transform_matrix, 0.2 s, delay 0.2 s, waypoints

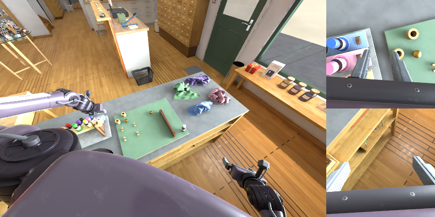R 369 -259 193, 64 0 -77, 1 -100 0, 110. L 346 608 179, 34 21 -92, 52 -85 0, 36. Base. Camera 120 33 795, 56 25 -79, 41 -91 0
right matrix: 0.766 0.006 0.643 0.369 0.007 -1.000 0.000 -0.259 0.643 0.005 -0.766 0.193; gripper: 0.110
left matrix: 0.782 0.521 0.341 0.346 0.479 -0.853 0.207 0.608 0.399 0.001 -0.917 0.179; gripper: 0.036
base: 0.000 0.000 0.000

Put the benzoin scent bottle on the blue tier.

right matrix: 0.765 0.011 0.644 0.370 0.011 -1.000 0.003 -0.260 0.644 0.005 -0.765 0.193
left matrix: 0.827 0.437 0.354 0.364 0.402 -0.899 0.172 0.559 0.394 0.001 -0.919 0.177
